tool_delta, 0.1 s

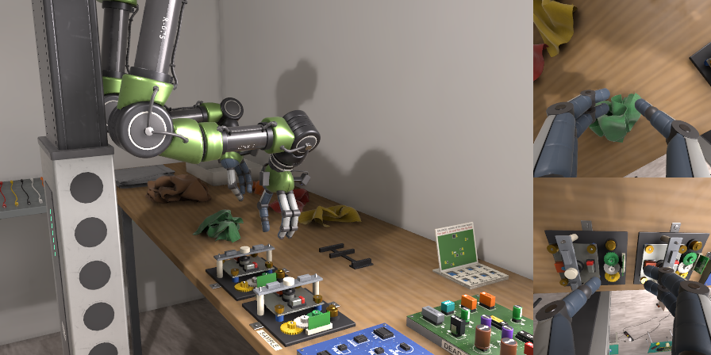R 14 385 1161, -6 99 -12, 56 -7 -82, 59, tips 0 -39 146, 12 37 146, -12 38 146. L -77 383 1498, 26 96 9, -28 16 -95, 34, tips 0 26 145, 12 -25 146, -12 -25 147. Base. Camera 1330, 0 22 98, 100 2 0

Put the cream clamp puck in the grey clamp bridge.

R506533502500495500501i500500500m500500500 L500500500500500500499t500500500i500500500m500500500
